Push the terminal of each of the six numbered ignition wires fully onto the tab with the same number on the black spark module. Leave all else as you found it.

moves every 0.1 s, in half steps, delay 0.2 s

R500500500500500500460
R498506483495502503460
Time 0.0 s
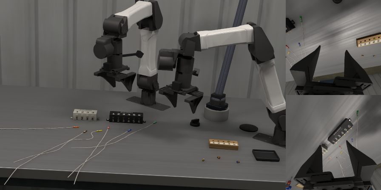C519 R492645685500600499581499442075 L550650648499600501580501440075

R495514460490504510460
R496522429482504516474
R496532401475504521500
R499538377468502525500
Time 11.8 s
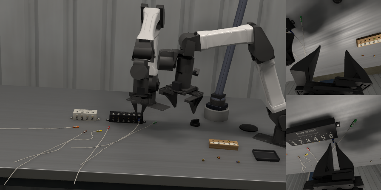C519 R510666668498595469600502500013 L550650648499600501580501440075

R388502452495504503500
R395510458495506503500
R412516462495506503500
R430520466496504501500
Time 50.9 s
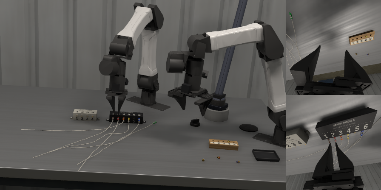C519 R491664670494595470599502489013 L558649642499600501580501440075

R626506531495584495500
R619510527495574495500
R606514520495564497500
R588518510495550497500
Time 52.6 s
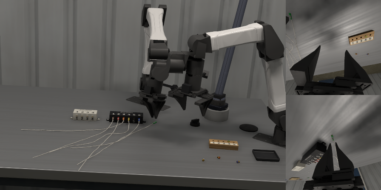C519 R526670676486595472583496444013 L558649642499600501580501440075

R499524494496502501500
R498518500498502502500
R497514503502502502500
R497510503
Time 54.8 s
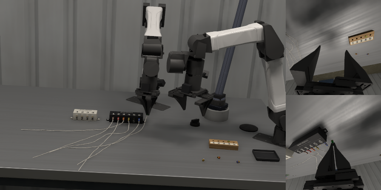C519 R517664670493595470597499476004 L558649642499600501580501440075

R462522467
R479528491496482501500
R495524513500490500500
R502520527502496500500
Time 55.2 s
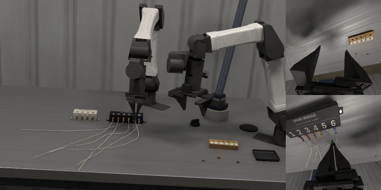C519 R506666661498594467600502499004 L558649642499600501580501440075

R503508521
hold
hold
R499498496498498500500
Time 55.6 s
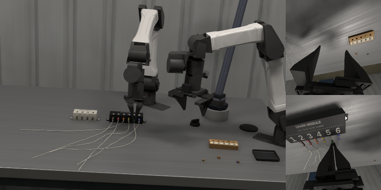C519 R506669665499595468600502501004 L558649642499600501580501440075

R499498496
hold
R500498498
R501500506502498500500
R500500516504498501500
R499502520
R499502522
R499504531508498500500
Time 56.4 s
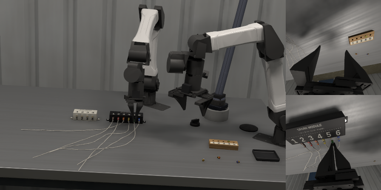C519 R506669666499595468600502501004 L558649642499600501580501440075

R500504535513500499500
R500506537515500499500
R500506537516500500500
hold
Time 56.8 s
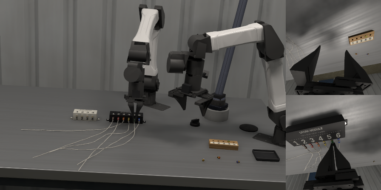C519 R506669667499595468600502501004 L558649642499600501580501440075

R500504535
R499504533514498501500
R491504521509500504500
R486504509506500508500
R491506514509500506500
R497506524514500503500
R500506529
hold
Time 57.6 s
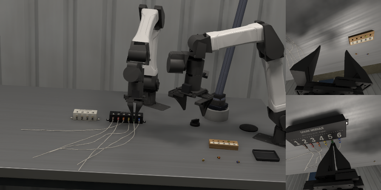C519 R506670667498595469600502501004 L558649642499600501580501440075

hold
R506510598542502497500
R514512665569502495500
R519504716590502494500
R521494751606502493500
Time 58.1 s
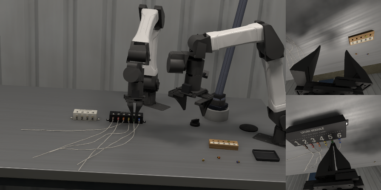C519 R506670669499596470600502501004 L558649642499600501580501440075

R520492753608502494500
R517488723597500496500
R506494628556500498500
R496494526512498503500
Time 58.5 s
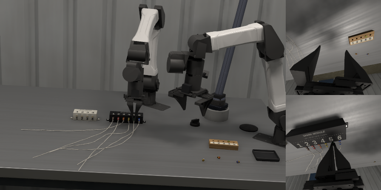C519 R506671672500596472600500500004 L558649642499600501580501440075

R495488468487498503500
R495486441476496505500
R499492461485498503500
R499500487496500501500
R498502498500500500500
R498502500
hold
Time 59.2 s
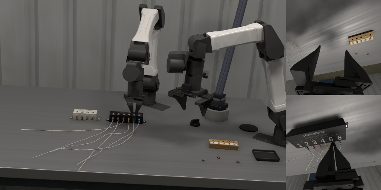C519 R506670669499595469600502501004 L558649642499600501580501440075

hold
R500502498500500500510
R500502498500500500509
hold
R498500498
R501492506504500501500
R504478519511500498500
R507458532517500498500
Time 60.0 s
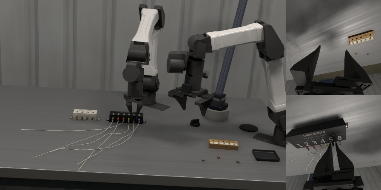C519 R506670669499595469600502501013 L558649642499600501580501440075

R507438541519502496500
R508418545519502496524
R508402545
R508396545515500497500
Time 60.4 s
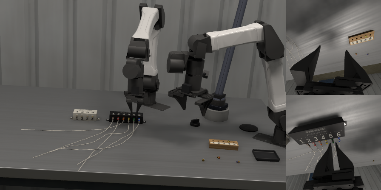C519 R506664670499596472600501501018 L558649642499600501580501440075

R508400547
R506412538509498498500
R501426515498498500500
R500444498491498502500
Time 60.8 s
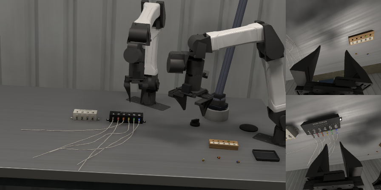C519 R506648672500596473600501501037 L558649642499600501580501440075

R499466494
hold
R500494500
hold
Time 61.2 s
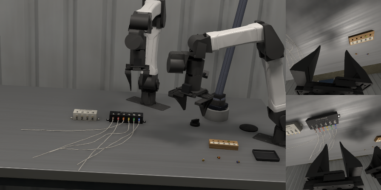C519 R506640672499595469600502501037 L558649642499600501580501440075

hold
hold
hold
hold
